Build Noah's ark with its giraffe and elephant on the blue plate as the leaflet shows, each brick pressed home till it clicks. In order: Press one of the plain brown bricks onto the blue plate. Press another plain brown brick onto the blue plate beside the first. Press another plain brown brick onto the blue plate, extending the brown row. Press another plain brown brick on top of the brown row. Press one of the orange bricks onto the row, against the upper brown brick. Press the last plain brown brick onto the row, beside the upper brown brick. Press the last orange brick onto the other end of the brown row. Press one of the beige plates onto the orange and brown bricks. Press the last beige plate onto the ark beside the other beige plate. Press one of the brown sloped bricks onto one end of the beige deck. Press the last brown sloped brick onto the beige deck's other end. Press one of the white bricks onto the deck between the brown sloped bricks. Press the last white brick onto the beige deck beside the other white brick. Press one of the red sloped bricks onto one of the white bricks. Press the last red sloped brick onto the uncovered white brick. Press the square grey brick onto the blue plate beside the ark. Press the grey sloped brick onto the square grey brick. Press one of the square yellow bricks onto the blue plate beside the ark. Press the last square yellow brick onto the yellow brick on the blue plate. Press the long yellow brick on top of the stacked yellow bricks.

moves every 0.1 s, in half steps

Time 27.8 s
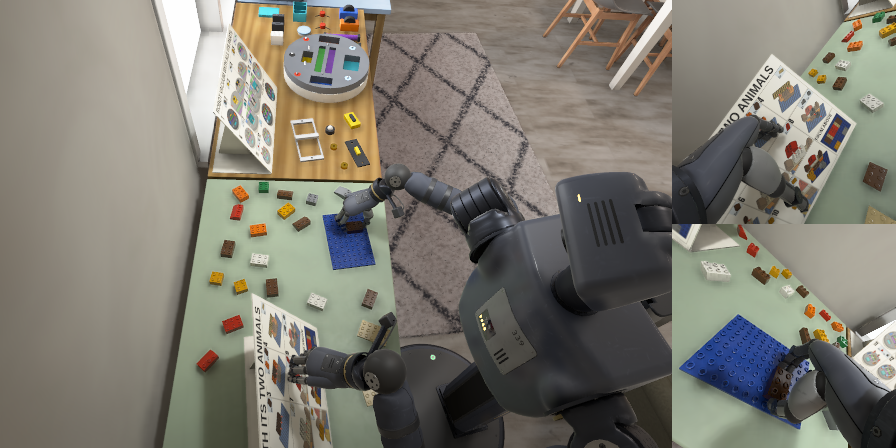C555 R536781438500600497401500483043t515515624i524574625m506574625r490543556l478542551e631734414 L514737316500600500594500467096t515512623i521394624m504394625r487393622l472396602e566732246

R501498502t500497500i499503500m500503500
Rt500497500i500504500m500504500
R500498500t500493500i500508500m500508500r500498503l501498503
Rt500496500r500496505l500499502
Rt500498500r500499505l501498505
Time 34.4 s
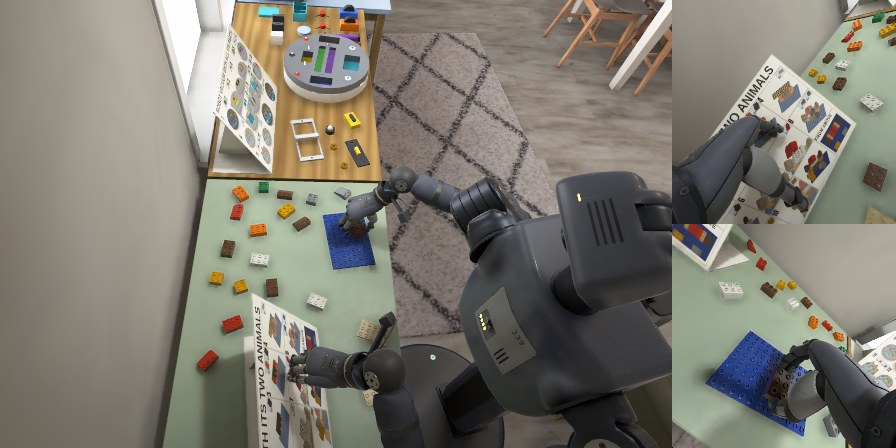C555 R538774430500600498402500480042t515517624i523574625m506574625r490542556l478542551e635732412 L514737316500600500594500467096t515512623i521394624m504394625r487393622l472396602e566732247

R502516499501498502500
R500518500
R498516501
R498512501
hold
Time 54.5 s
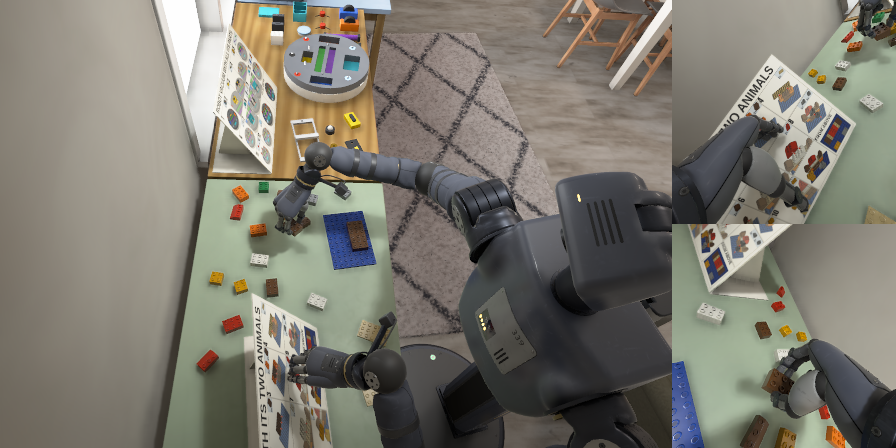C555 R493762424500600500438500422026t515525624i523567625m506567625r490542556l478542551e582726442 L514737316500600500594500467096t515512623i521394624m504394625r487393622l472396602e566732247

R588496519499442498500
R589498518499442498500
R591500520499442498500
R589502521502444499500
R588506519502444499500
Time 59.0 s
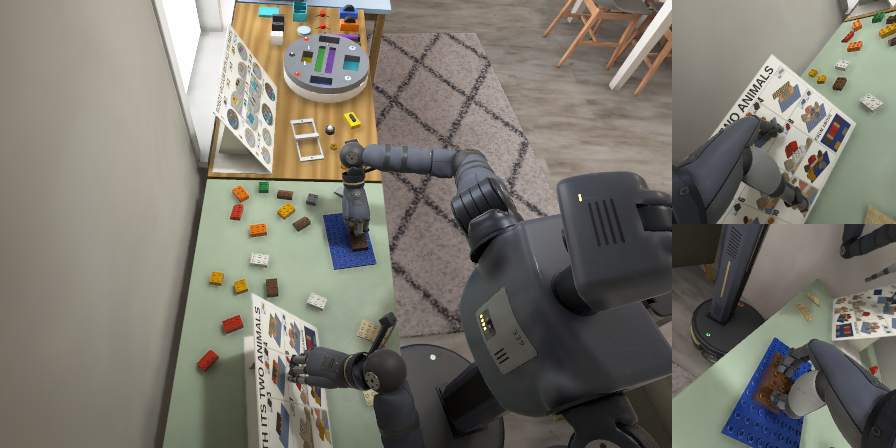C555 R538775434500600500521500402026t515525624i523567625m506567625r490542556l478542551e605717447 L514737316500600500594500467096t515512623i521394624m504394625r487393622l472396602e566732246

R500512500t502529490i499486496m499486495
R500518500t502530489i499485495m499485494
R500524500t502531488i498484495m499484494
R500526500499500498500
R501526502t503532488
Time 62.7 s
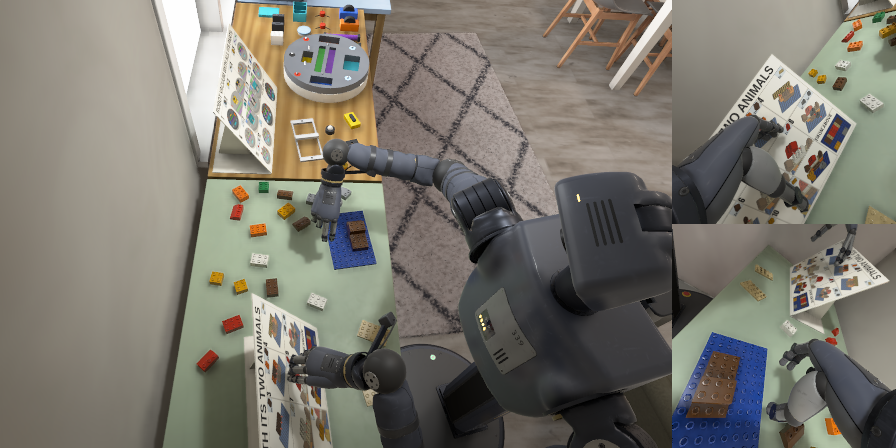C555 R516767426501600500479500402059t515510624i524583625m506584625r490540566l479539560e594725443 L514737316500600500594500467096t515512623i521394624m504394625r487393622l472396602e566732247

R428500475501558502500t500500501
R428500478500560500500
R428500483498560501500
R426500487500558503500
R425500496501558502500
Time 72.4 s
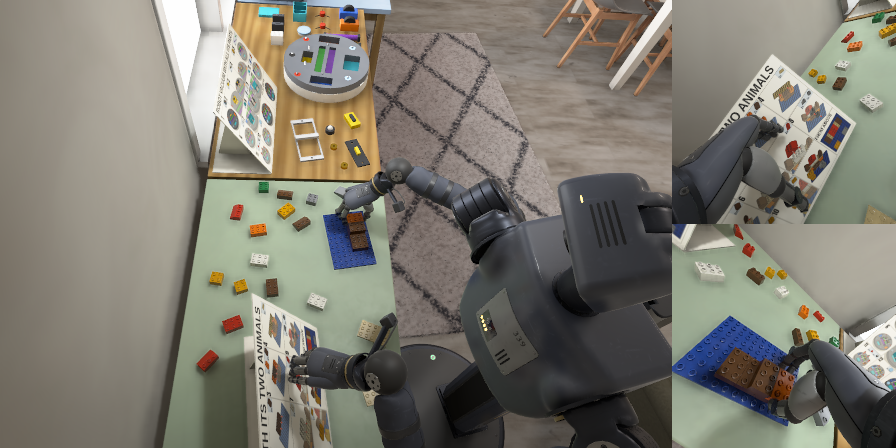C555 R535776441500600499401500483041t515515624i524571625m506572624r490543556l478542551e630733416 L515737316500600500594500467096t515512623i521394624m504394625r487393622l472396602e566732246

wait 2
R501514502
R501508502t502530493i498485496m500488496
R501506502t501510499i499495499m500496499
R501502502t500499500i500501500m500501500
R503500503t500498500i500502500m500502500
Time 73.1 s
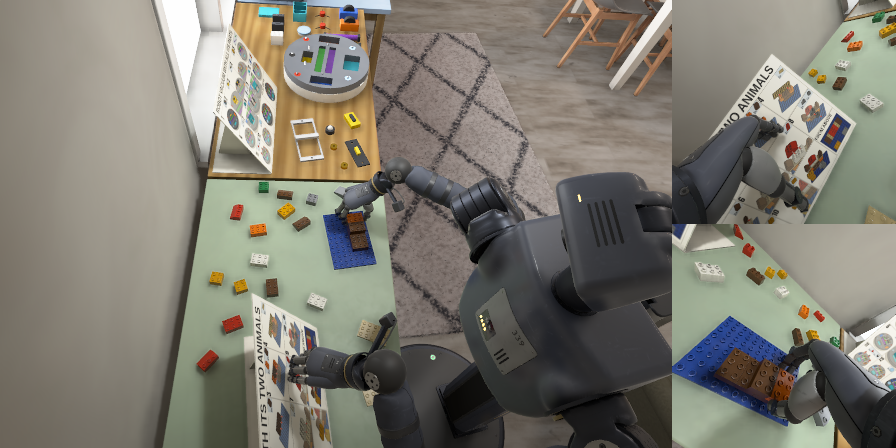C555 R535776441500600499401500483044t515514624i524572625m506573624r489543556l478542551e630733417 L514737316500600500594500467096t515512623i521394624m504394625r487393622l472396602e566732246

R501498502t500497500i500503500m500503500
Rt500496500i500504500m500504500
R500498500t500494500i500510500m500509501r500499504l501498503
Rt500497500l501497504
Rt501500500r501498507l500499504
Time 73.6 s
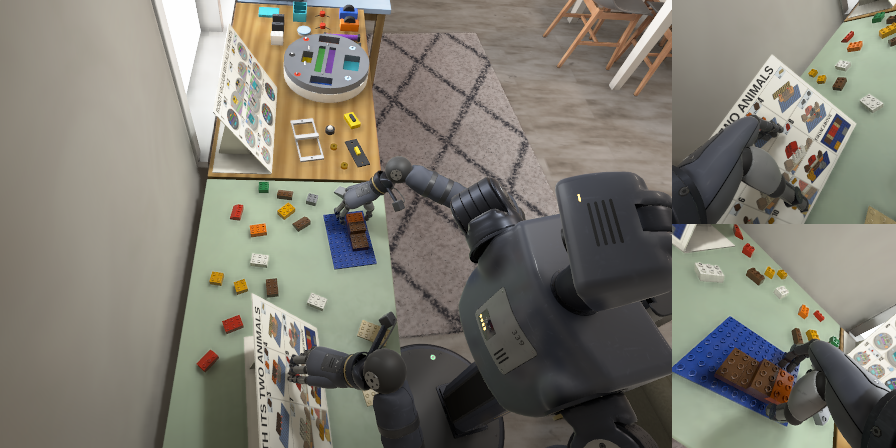C555 R536776441500600499401500483059t515508624i524581625m506582625r490542559l478540553e630732417 L514737316500600500594500467096t515512623i521394624m504394625r487393622l472396602e566732247

R500496500t500502500r500500504l500499502
R496476498r500500504l501498503
R488452495500498500500t500501500m501501500r500500502l501498503
R465438487500486500500r500500502
R442438479500470500500r500500502
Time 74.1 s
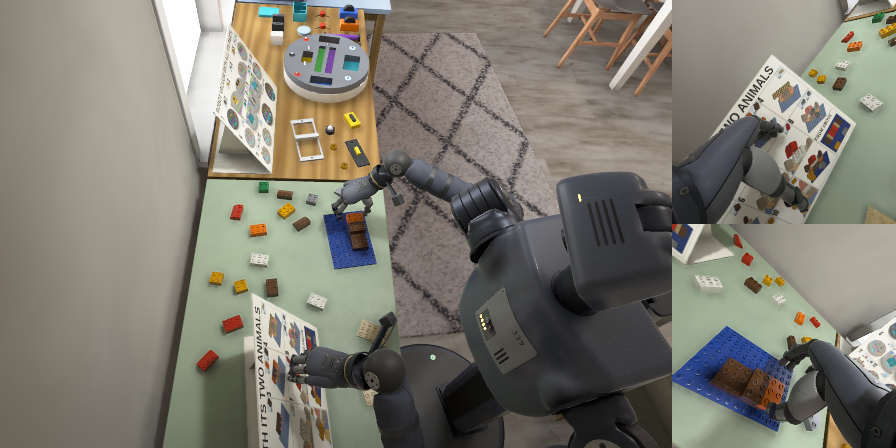C555 R532767440500600499402500479059t515509624i524583625m506584625r490541564l479538558e628731422 L514737316500600500594500467096t515512623i521394624m504394625r487393622l472396602e566732247

R423454472500458500500l500501501
R414474468500450500500r500499501e408492568
R415490465500446500500l500501501
R415496462500446500500
R417498455501446502500
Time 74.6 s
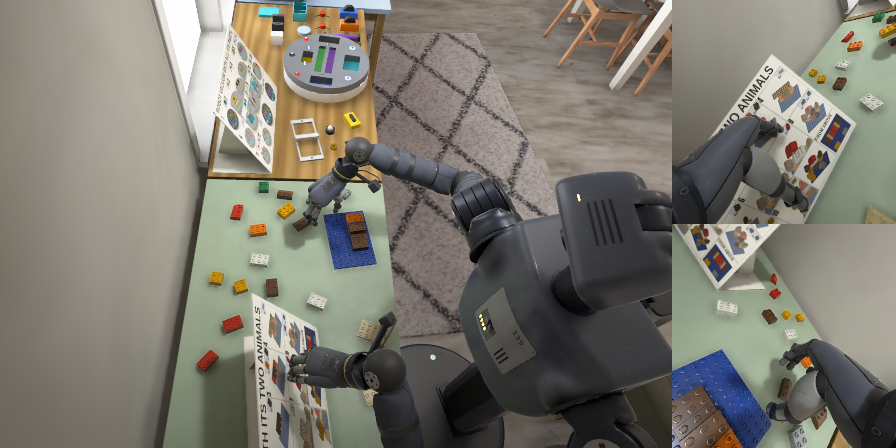C555 R510761431501600500421501438059t515509624i524583625m507584625r490540566l478539559e603727440 L514737316500600500594500467096t515512623i521394624m504394625r487393622l472396602e566732247

R420500447500446503500
R428500438498448501500
R436500431498448501500
R445500426500448500500
R451500421501448502500
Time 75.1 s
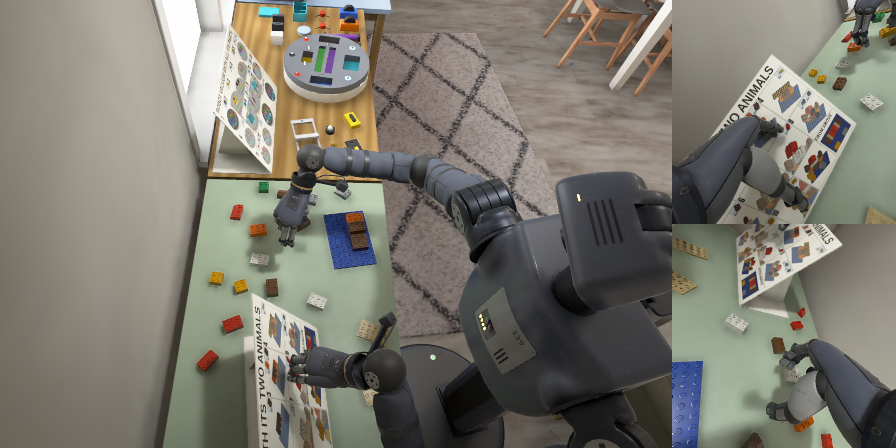C555 R492761414501600500460500408059t515509624i524583625m507584625r490540566l478539559e575721445 L514737316500600500594500467096t515512623i521394624m504394625r487393622l472396602e566732247

R457500416500446503500
R461504412498446501500e410512456
R467514412498448501500
R468524417498452501500
R475536434498464501500
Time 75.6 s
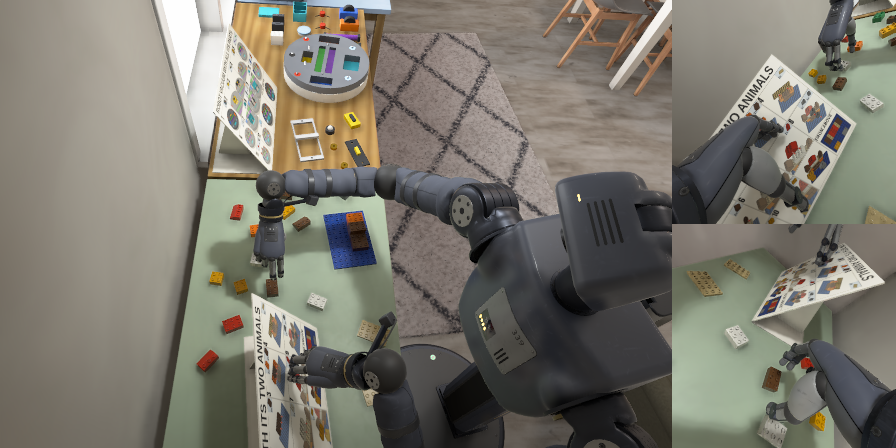C555 R482764392500600500508500400059t515509624i524583625m507584625r490540566l478539559e551723434 L514737316500600500594500467096t515512623i521394624m504394625r487393622l472396602e566732247

R481542453500478500500
R491540474500490500500
R497532490
R500520497
hold
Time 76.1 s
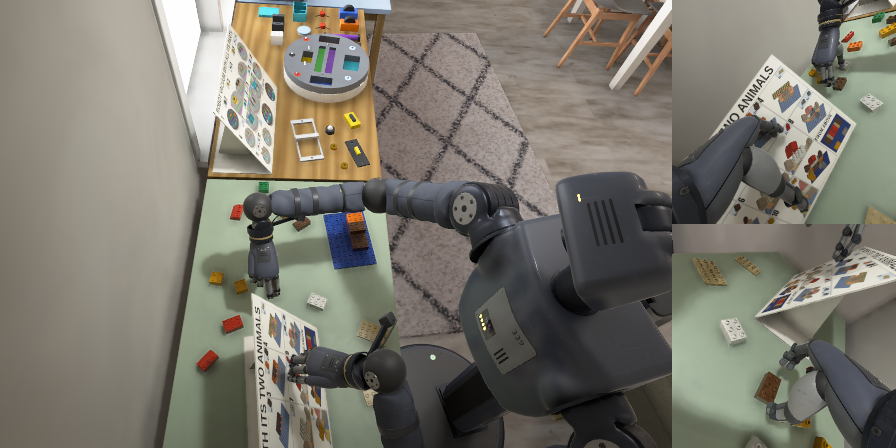C555 R479773385500600500518500402059t515509624i524583625m507584625r490540566l478539559e546726427 L514737316500600500594500467096t515512623i521394624m504394625r487393622l472396602e566732247

hold
hold
R500512500
R498524501
R500532500500502500500
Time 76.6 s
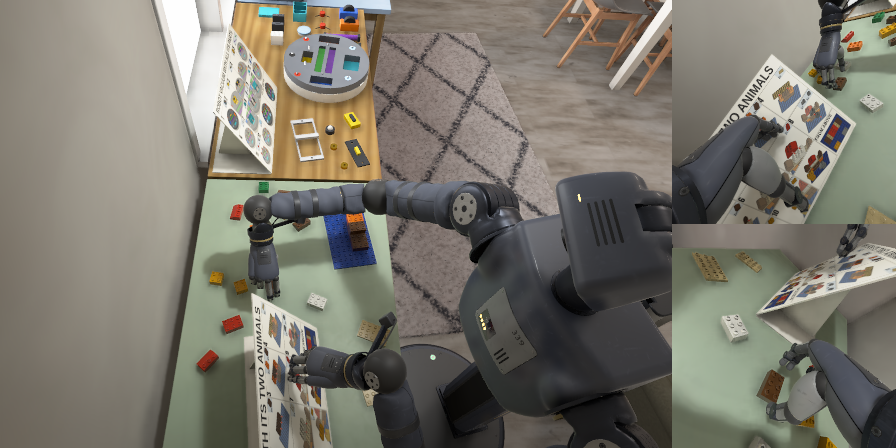C555 R479777386500600500518500402059t515509624i524583625m507584625r490540566l478539559e546727426 L514737316500600500594500467096t515512623i521394624m504394625r487393622l472396602e566732247

R500530500
R502526499
R500518500t500504500i500496500m500496500
R500512500t500505500i500495500m500495500
Rt500505500i500495500m500495500
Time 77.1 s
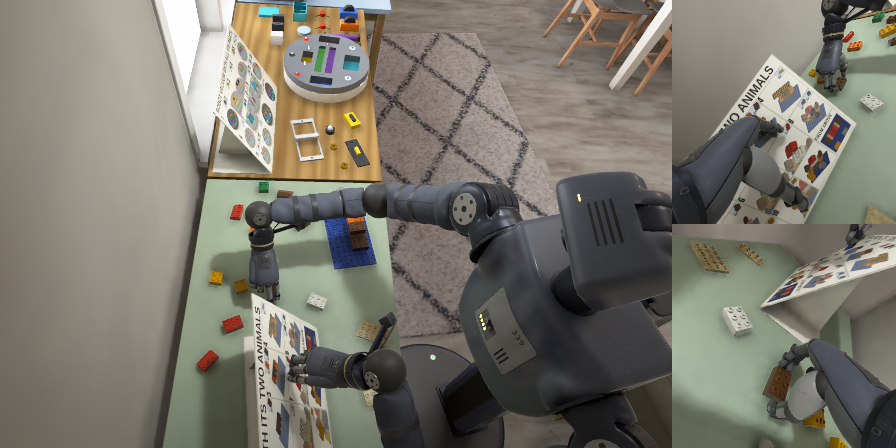C555 R479782385500600500517500401052t515513624i524580625m507580625r490540566l478539559e547729424 L514737316500600500594500467096t515512623i521394624m504394625r487393622l472396602e566732247

Rt500504500i500495500m500495500
Rt500504500i500495500m500495500
Rt500504500i500495500m500495500
Rt500499500i500499500m500495500
Rt500504499i500499500m500498499
Rt501512498i499496499m499496498r500501498l501500498
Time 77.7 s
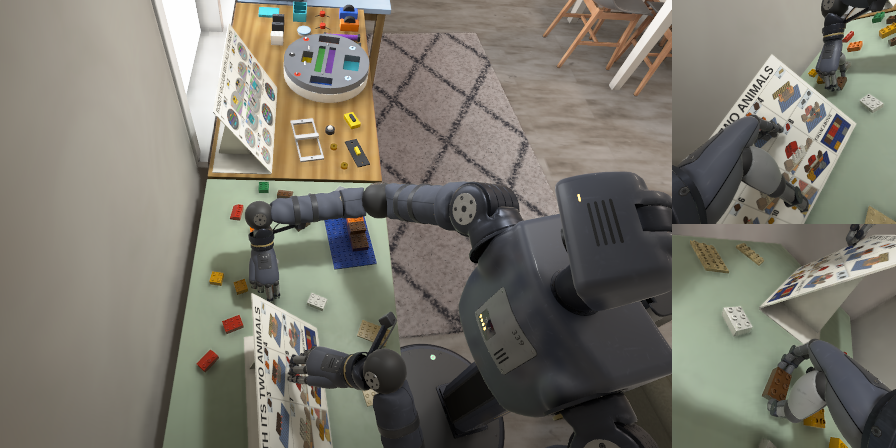C555 R479782385500600500517500401046t515514625i524575625m507574626r490540566l478539559e547729424 L514737316500600500594500467096t515512623i521394624m504394625r487393622l472396602e566732247

Rt501521497i499492499m499494498r500500497
Rt501519497m500492498l501500497
R501496502t501519497i500490499m500490498r500500497
R512478508i499489498r500500497l501500498
R527460519500504500500i499489498l500500498
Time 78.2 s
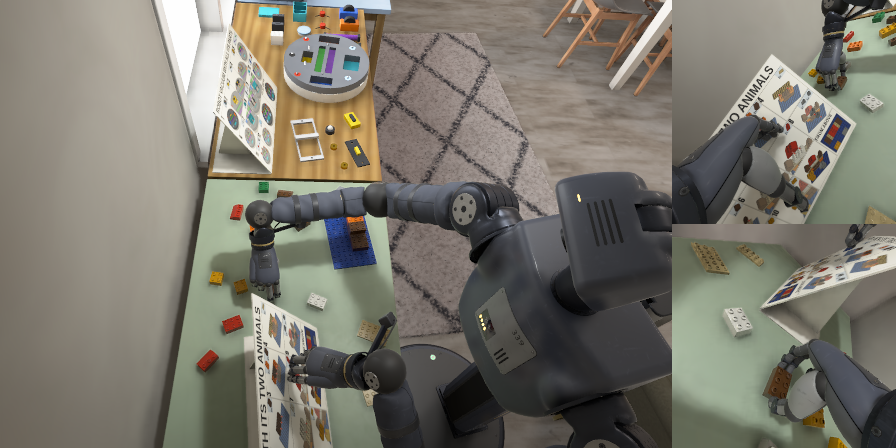C555 R480780386500600500517500402042t515517624i524575626m506575625r490540562l479539556e548728426 L514737316500600500594500467096t515512623i521394624m504394625r487393622l472396602e566732247

R547454533500522500500r500500497l500500498
R562460542500540500500
R569466543499552498500i499490498r500501497l500501498
R565474542499556498500
R562480542499556498500e615490536
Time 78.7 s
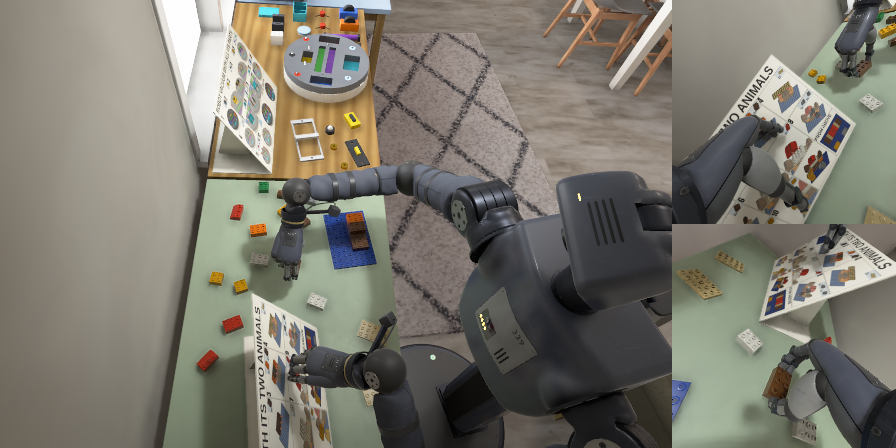C555 R495770396500600500481500402042t515517624i523574625m506574625r490541558l479540553e571724442 L514737317500600500594500467096t515512623i521394624m504394625r487393622l472396602e566732247

R565484542499556498500r500501498l500501499e618498517
R566488543500558497500e619504503
R566488543502558499500
R565488545502556499500r499501499l500501499
R565488545500556497500
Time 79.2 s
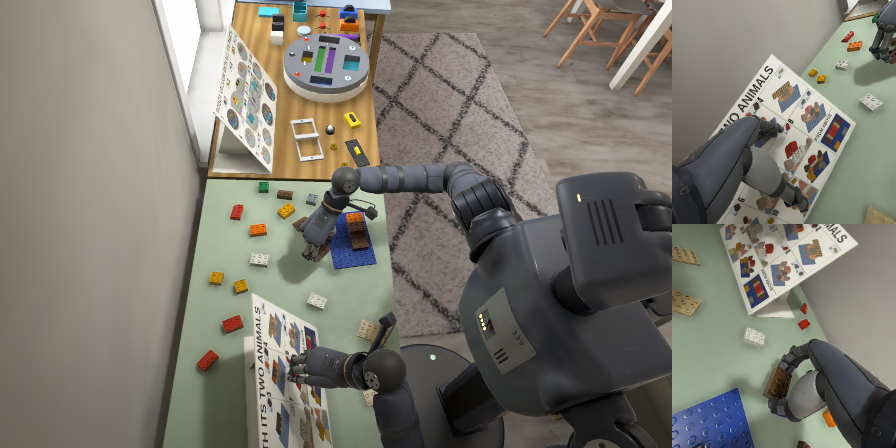C555 R512766408500600499434500425042t515517624i523574625m506574625r490542556l478541551e603725442 L514737316500600500594500467096t515512623i521394624m504394625r487393622l472396602e566732247

R563490543499556498500
R565492542500556500500
R566496543502556499500
R566500543500554497500
R563504543499542498500
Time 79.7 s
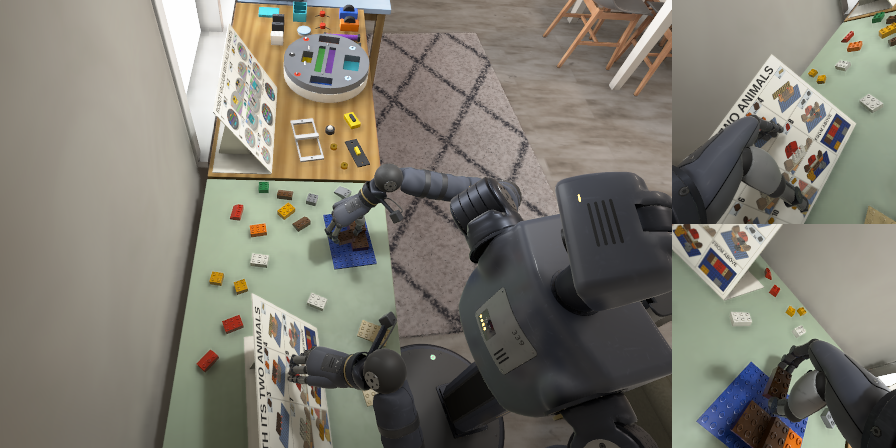C555 R530764420501600498405500468042t515517624i523574625m506574625r490542556l478542551e630725428 L514737316500600500594500467096t515512623i521394624m504394625r487393622l472396602e566732247

R557510538500528500500
R542520527502514499500
R524524516e519500476
R509518508
hold
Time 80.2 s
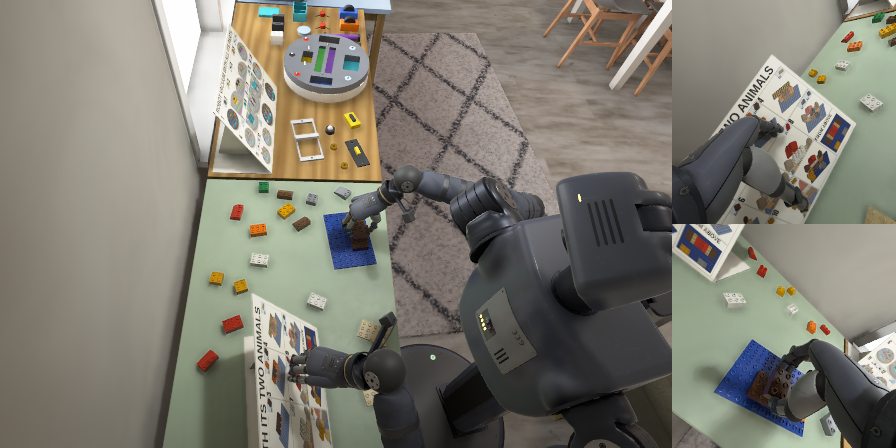C555 R539768426501600499402500481042t515517624i523574625m506574625r490542556l478542551e639723419 L514737316500600500594500467096t515512623i521394624m504394625r487393622l472396602e566732247

R499500498
hold
hold
hold
R502506499
R502512499500498503500
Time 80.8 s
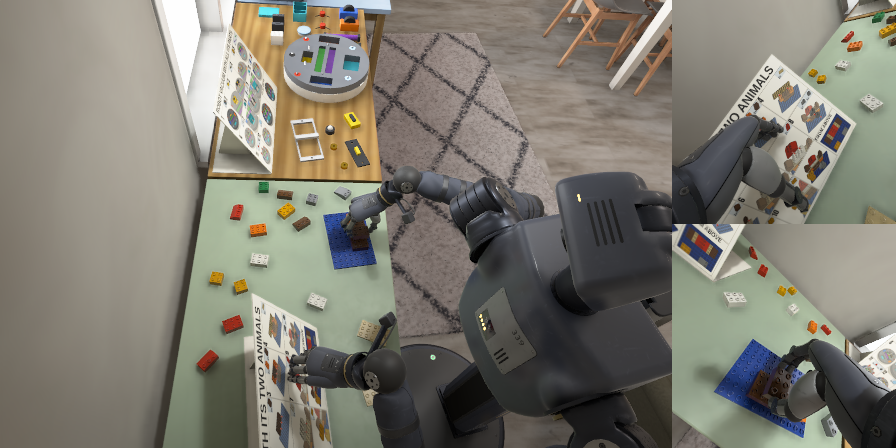C555 R539769426501600499402500480042t515517624i523574625m506574625r490542556l478542551e639724419 L514737316500600500594500467096t515512623i521394624m504394625r487393622l472396602e566732247

R502516499
R501518502
R500516503
R498512501
R500508500
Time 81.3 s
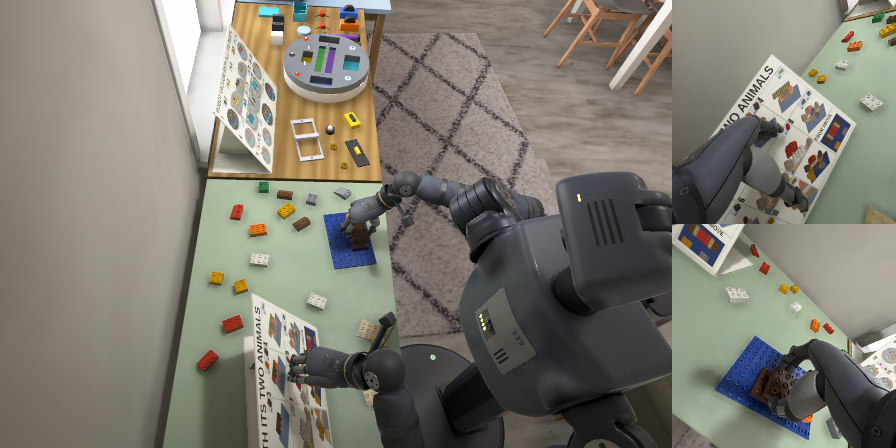C555 R539773426500600498402499480042t515517624i523574625m506574625r490542556l478542551e639724417 L514737316500600500594500467096t515512623i521394624m504394625r487393622l472396602e566732247

hold
hold
hold
R500502503
R500504503500502497500
R500504503t500519496r500501500
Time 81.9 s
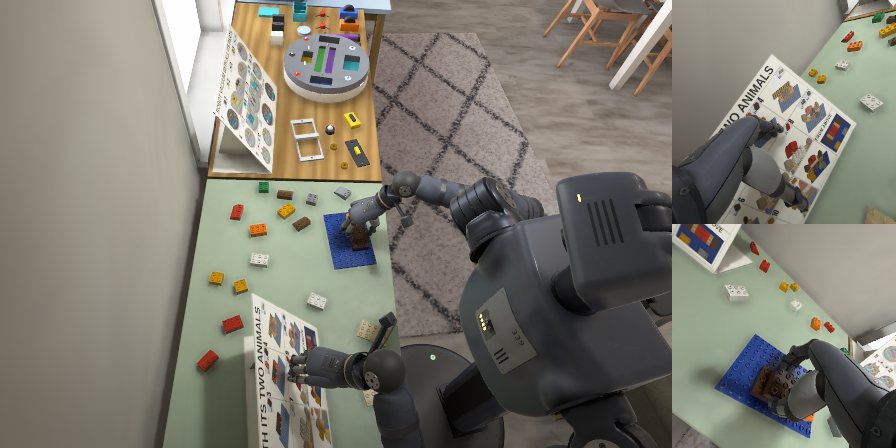C555 R539774427501600499402500481042t515517624i523574625m506574625r490542556l478542551e639725417 L514737316500600500594500467096t515512623i521394624m504394625r487393622l472396602e566732247

R500504500
R500504500
R500504500
hold
hold
R500500500
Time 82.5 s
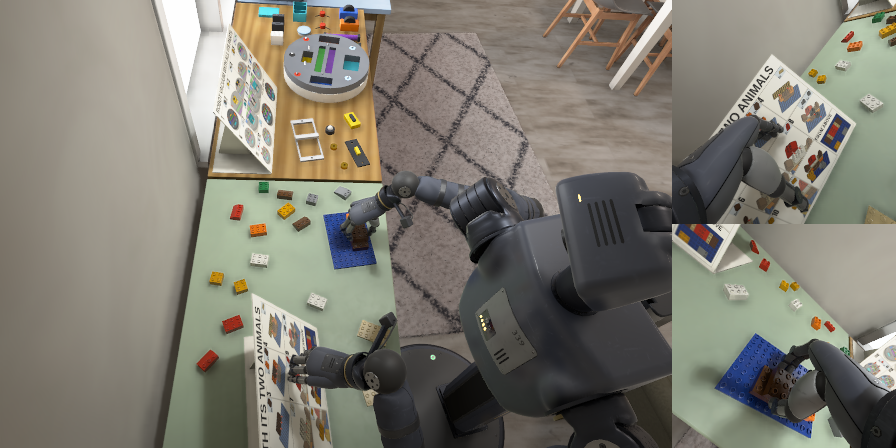C555 R539774427501600499402500481042t514517624i523574625m506574625r490543556l478542551e639725417 L514737316500600500594500467096t515512623i521394624m504394625r487393622l472396602e566732247

R500498500
hold
R499498498
R499500498
R499502498
R500504500
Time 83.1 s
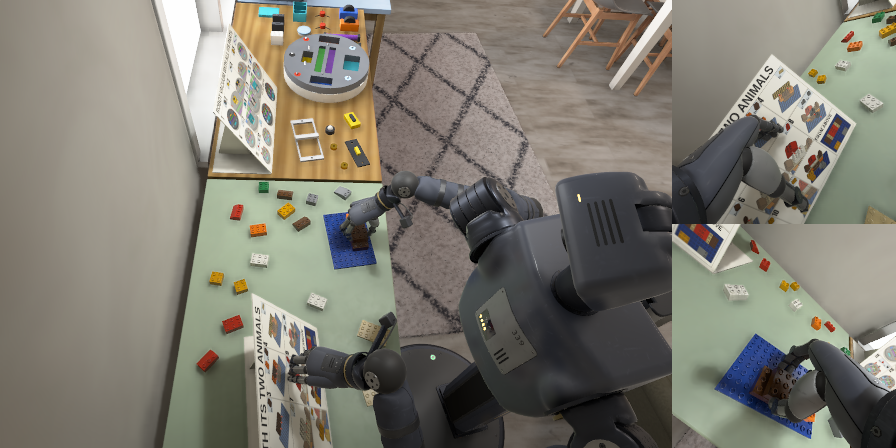C555 R539774427501600499402501481042t514517624i523574625m506574625r490543556l478542551e639725418 L514737316500600500594500467096t515512623i521394624m504394625r487393622l472396602e566732247

R500504500
hold
hold
R500510500t503529493i499486497m500487496
R500518500t504535490i499483496m499484495
R502522499500500500500t504537489i499482496m499483495
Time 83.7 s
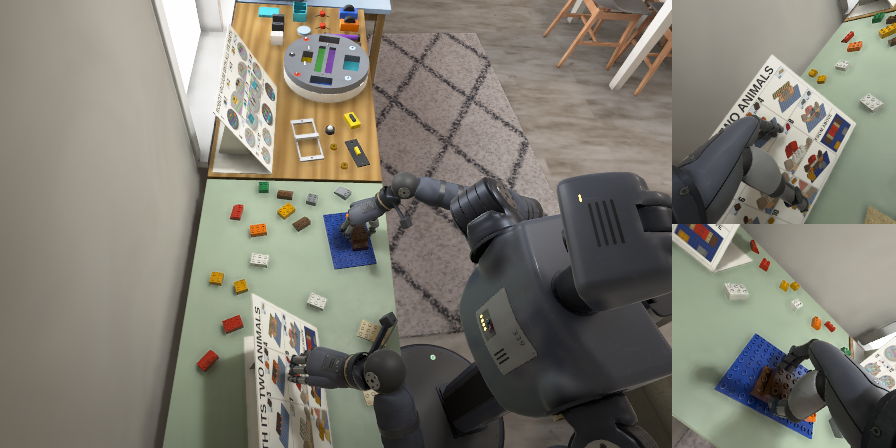C555 R539775427500600499402500481041t514517624i524573625m506574625r490543556l478542551e639725417 L514737316500600500594500467096t515512623i521394624m504394625r487393622l472396602e566732247

R500528500m499483495
R501528502i498482496
R501528502
hold
hold
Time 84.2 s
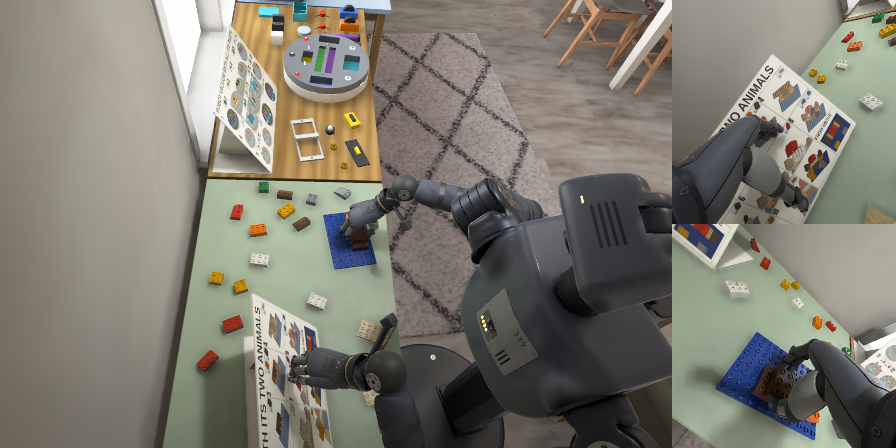C555 R539777427500600499402499481041t514516624i524573625m506573624r490543556l478542551e638726417 L515737316500600500594500467096t515512623i521394624m504394625r487393622l472396602e566732247

R501514502
R503506500t503529493i499487497m500487496
R501500502t501510499i500495499m500495499
R501496502t500499500i500501500m500501500
R503494500t500498500i500502500m500502500
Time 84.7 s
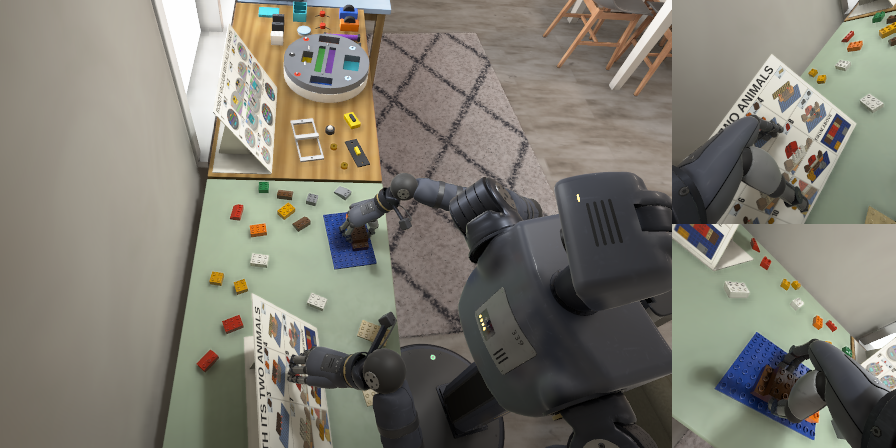C555 R539777427501600499402500481044t514515625i524573625m506574625r490543556l478542551e639725417 L514737316500600500594500467096t515512623i521394624m504394625r487393622l472396602e566732247

R502492499t500497500i500503500m500503500
Rt500497500i500504500m500504500
Rt500494499i500508500m500508500r500498503l501498502
Rt501496499r500498506l500499503
Rt501498500i500505500r500499504l501498506
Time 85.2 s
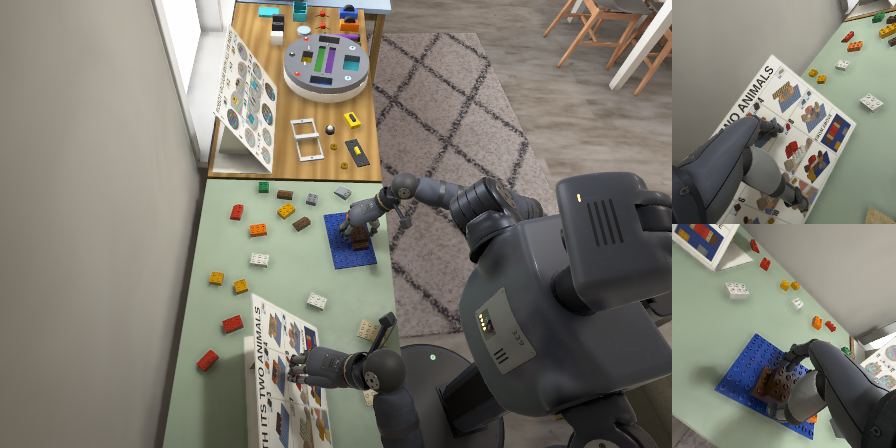C555 R539776427501600499402500481058t514509624i524582625m506582625r490541559l478541553e639725417 L514737316500600500594500467096t515512623i521394624m504394625r487393622l472396602e566732247

R498496501t501501500r500500503l500499504
R493476501r500500502
R480454501t500501500l500500502
R453444504r500500502
R424446507r500500502
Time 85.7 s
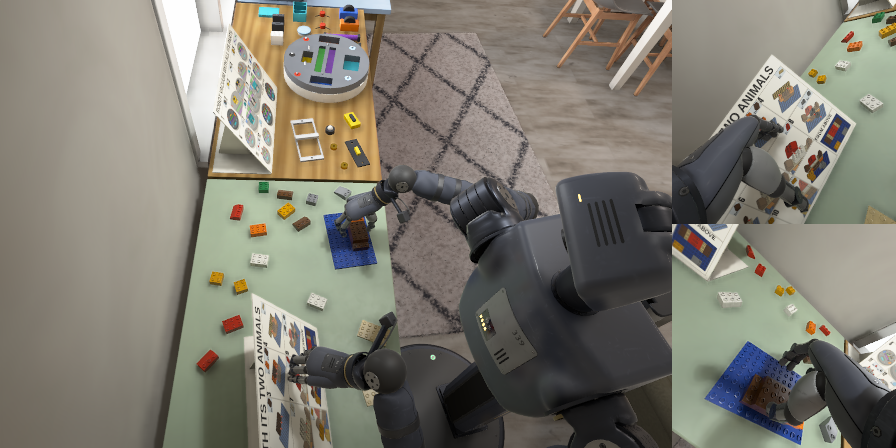C555 R534768427500600499402500481058t515510624i524583625m506583625r490541563l478540558e635725422 L514737316500600500594500467096t515512623i521394624m504394625r487393622l472396602e566732247

R404458508500498500500r500500502l501500502
R394472509r500500502
R392486509501498502500
R393492508501498502500r500499501
R394498509r500499501e391506530
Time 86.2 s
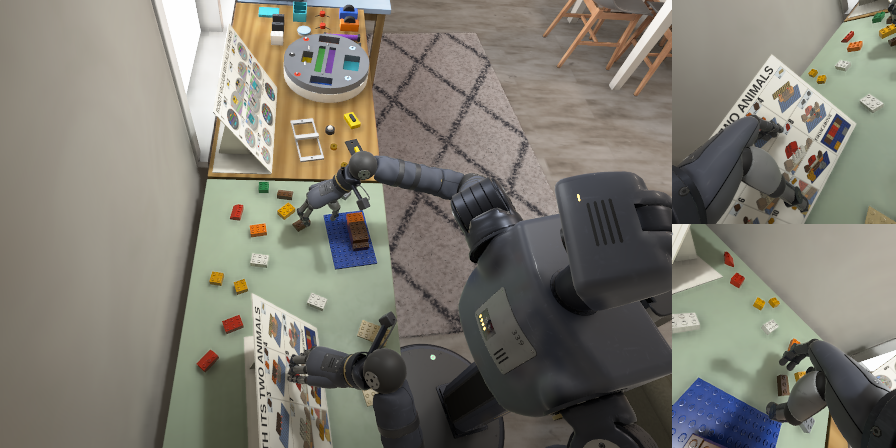C555 R509761429500600499402500479058t515510624i524583625m506583625r490541565l479539559e607728437 L514737316500600500594500467096t515512623i521394624m504394625r487393622l472396602e566732247

R394500509501498502500e393500523
R392506509501496502500e397494518
R393510508
R396518508501498502500
R403524507
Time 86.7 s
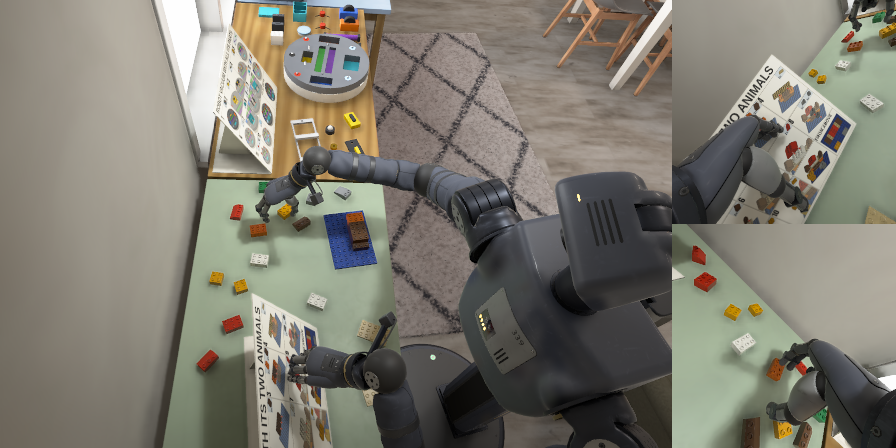C555 R478763432501600500403501477058t515510624i524583625m506583625r490540566l479539560e579726442 L514737316500600500594500467096t515512623i521394624m504394625r487393622l472396602e566732247

R420534505
R439540502
R465540499
R485534497
R497522497
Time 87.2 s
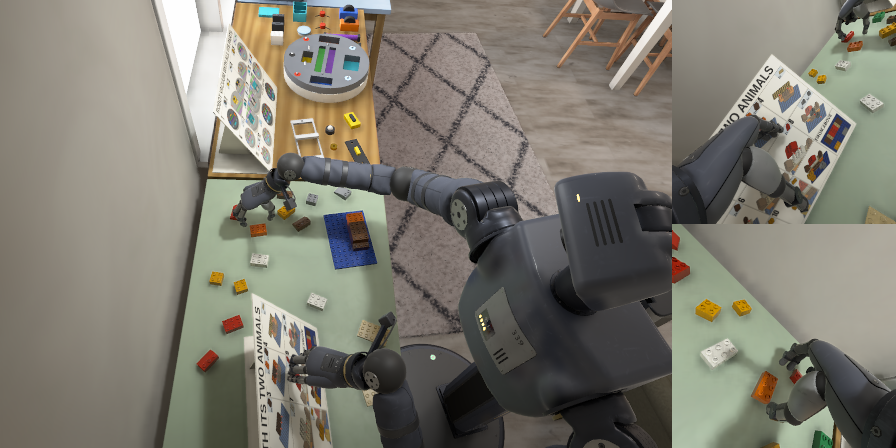C555 R464771433501600500403501477058t515510624i524583625m506583625r490540566l479539560e565727438 L514737316500600500594500467096t515512623i521394624m504394625r487393622l472396602e566732247

hold
hold
R500500500500498500500
hold
hold
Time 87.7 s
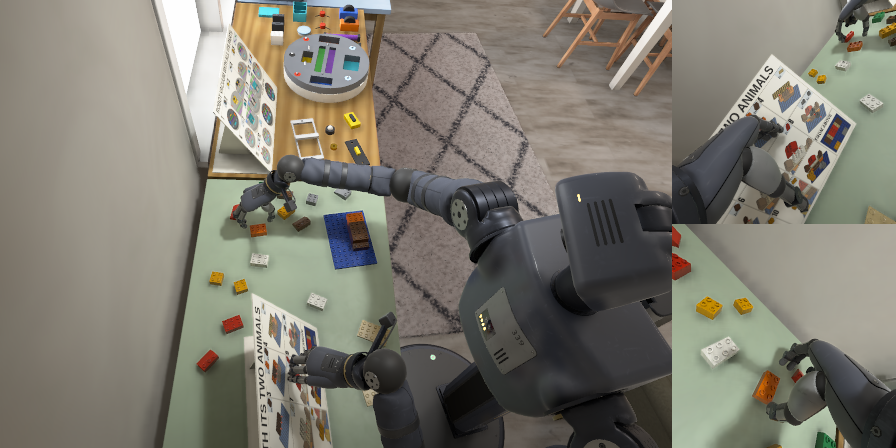C555 R464773433500600500403500476058t515510624i524583625m506583625r490540566l479539560e565727437 L514737316500600500594500467096t515512623i521394624m504394625r487393622l472396602e566732247

R501512502500502500500
R501524502
R502532499
R502530499
R500526500
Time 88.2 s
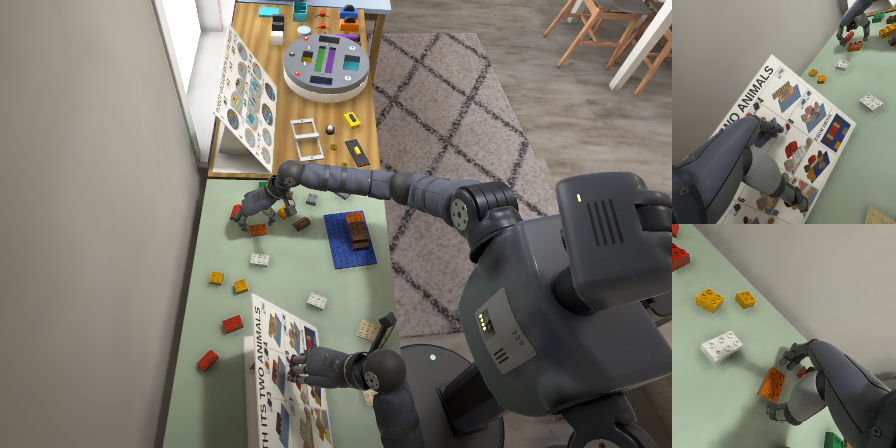C555 R464779433500600500403500477058t515510624i524583625m506583625r490540566l479539560e566729436 L514737316500600500594500467096t515512623i521394624m504394625r487393622l472396602e566732247

R500518500t500505500i500495500m500496500
R500510500t500506500
R500506500i500495500m500496500
Rt500505500i500495500m500496500
Ri500495500m500496500
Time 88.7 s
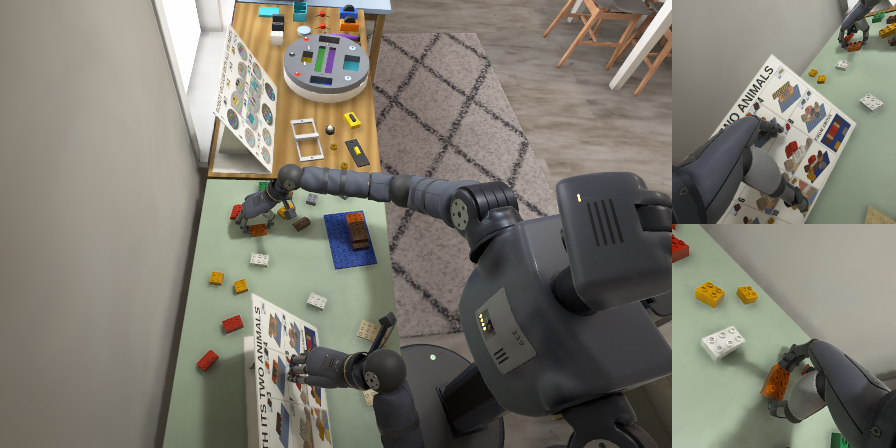C555 R464782433500600500403500477047t515516624i524578625m506579625r490540566l479539560e565730435 L514737316500600500594500467096t515512623i521394624m504394625r487393622l472396602e566732247

Rt500504500i500495500m500496500
Rt500499500i500501500m500496500
Rt500503500i499499500m500499500
Rt501510499i499495500m500497500r500500498l500500498
Rt501518497i499491498m500494498r500500497
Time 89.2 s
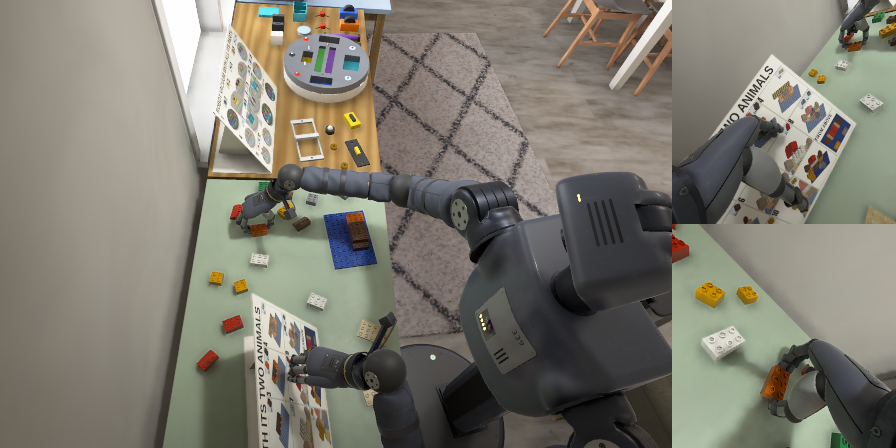C555 R464782433500600500403500477045t515515624i524576625m506576625r490540566l479539560e565730435 L514737316500600500594500467096t515512623i521394624m504394625r487393622l472396602e566732247

Rt501520496i499491498m500492498l501500497
R502496499t501520496i499489498m500491497r500500497
R509474498m500491498r500500497l501501498
R521448497l500500498
R549434492r500500497l500500498
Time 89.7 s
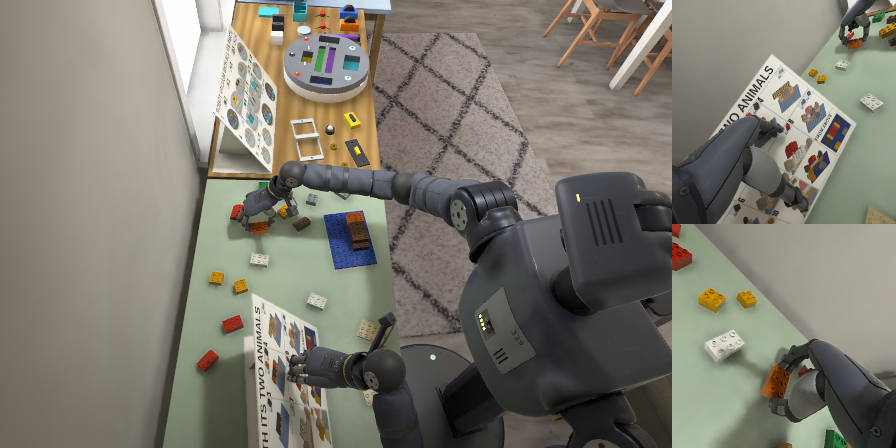C555 R466777433500600500403500477042t515518624i524575625m507575625r490540561l479540555e568729437 L514737316500600500594500467096t515512623i521394624m504394625r487393622l472396602e566732247

R576434487500502500500e573492527
R593444483r500501497l500501498e589498518
R602456481
R608468481
R609474480499502498500t502519496r500501498l500501498
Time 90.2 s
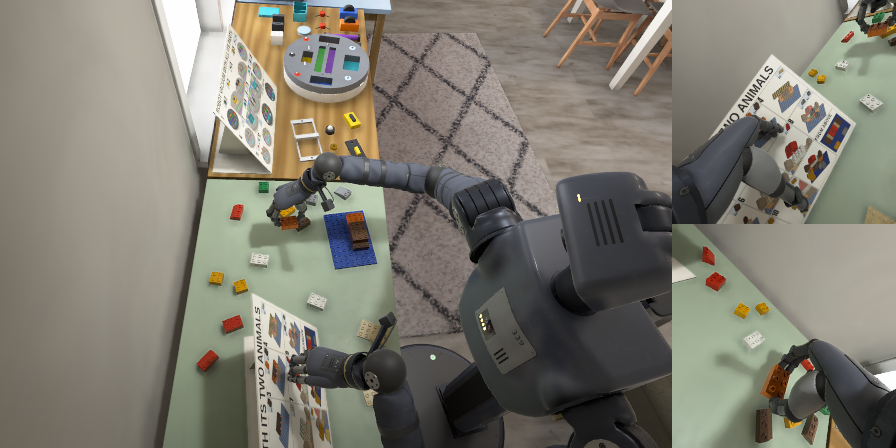C555 R490763428500600500403500477042t515518624i524575625m507575625r490541558l478541553e591727441 L514737316500600500594500467096t515512623i521394624m504394625r487393622l472396602e566732247

R611480481
R611484481
R612490480r500501499
R612494480499502498500
R611502481
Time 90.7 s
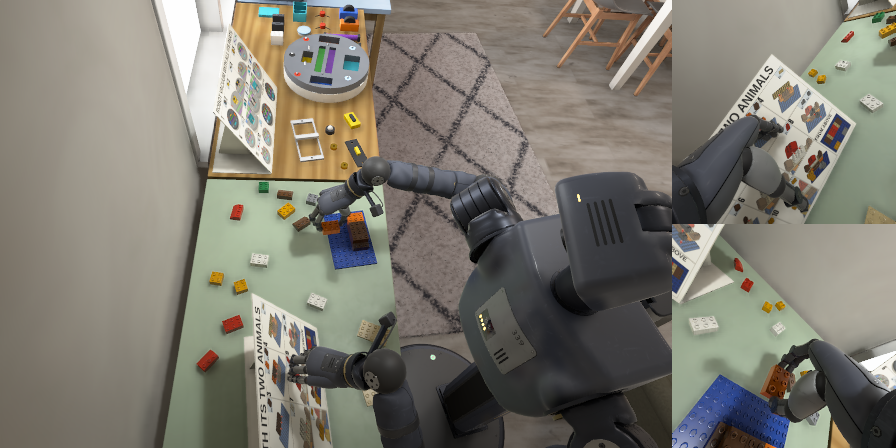C555 R517759424500600500402500479042t515518624i524575625m507575625r490542556l478542551e621726433 L514737316500600500594500467096t515512623i521394624m504394625r487393622l472396602e566732247

R605512481e606480433
R588526485e585492424
R566538488e563496432
R538540491
R516536497
